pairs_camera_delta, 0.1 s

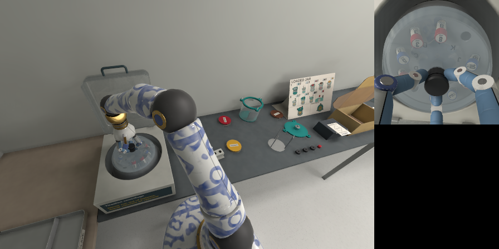R -268 107 714, 1 70 71, -99 -10 12, 28, tips 0 -23 146, 20 9 146, -19 11 146. Base. Camera 770, 0 -70 -71

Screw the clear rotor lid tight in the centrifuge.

position x=+0 y=-1 z=+0 rotation rx=+0.5 ry=+19.4 rz=+19.6 grip=-15 thumb thumb_x=+0 thumb_y=+8 thumb_z=-3 index index_x=-13 index_y=-4 index_z=-5 middle middle_x=+10 middle_y=-7 middle_z=-5 | base forward=+0 left=+0 turn_left=+0.0
